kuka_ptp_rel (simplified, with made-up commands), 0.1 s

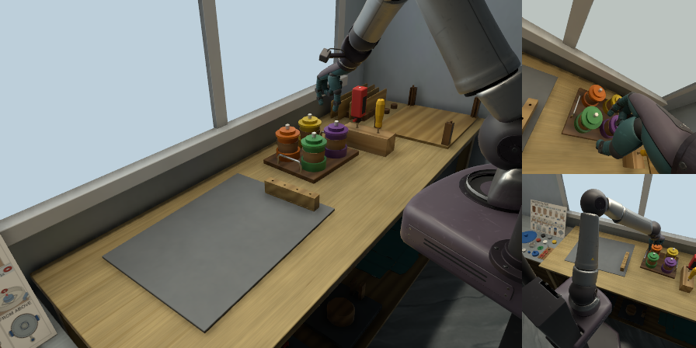R joints -23 35 -45 99 -114 -30 122, 615 -66 262, 1 0 -100, 100 -3 1, 32, tips 15 14 125, 15 79 125, 6 43 74, -10 40 66, -22 39 59. Torso joints 731. Base. Camera -215 655 645, 76 -43 -49, -52 -85 -5

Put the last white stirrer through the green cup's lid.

GRIP(32.1)
